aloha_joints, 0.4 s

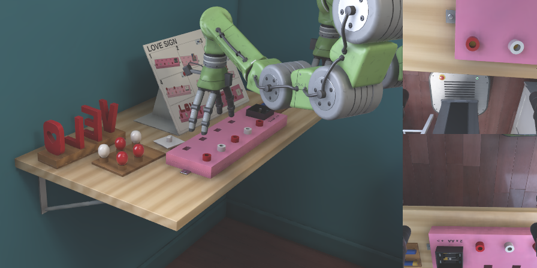R joints 38 -38 88 69 106 164 -23, 344 -404 198, 0 0 -100, 0 100 0, 126, tips 18 -74 147, 18 74 147, -18 74 147, -18 -74 147. L joints -31 17 47 45 127 139 -113, 526 -65 159, 0 0 -100, 0 -100 0, 126, tips 18 74 147, 18 -74 147, -18 -74 147, -18 74 147. Torso joints 767. Base. Camera -145 1189 732, 45 -80 -40, -86 -50 4
[-0.534, 0.296, 0.817, 0.778, 2.213, 2.425, -1.965, 1.00, 0.018, 0.074, 0.147, 0.018, -0.074, 0.147, -0.018, -0.074, 0.147, -0.018, 0.074, 0.147, 0.668, -0.667, 1.528, 1.199, 1.847, 2.861, -0.393, 1.00, 0.018, -0.074, 0.147, 0.018, 0.074, 0.147, -0.018, 0.074, 0.147, -0.018, -0.074, 0.147, 0.767, 0.000, 0.000, 0.000]

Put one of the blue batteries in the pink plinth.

[-0.537, 0.288, 0.825, 0.782, 2.208, 2.430, -1.966, 1.00, 0.018, 0.074, 0.147, 0.018, -0.074, 0.147, -0.018, -0.074, 0.147, -0.018, 0.074, 0.147, 0.673, -0.674, 1.531, 1.204, 1.848, 2.861, -0.396, 1.00, 0.018, -0.074, 0.147, 0.018, 0.074, 0.147, -0.018, 0.074, 0.147, -0.018, -0.074, 0.147, 0.767, 0.092, -0.022, -0.185]
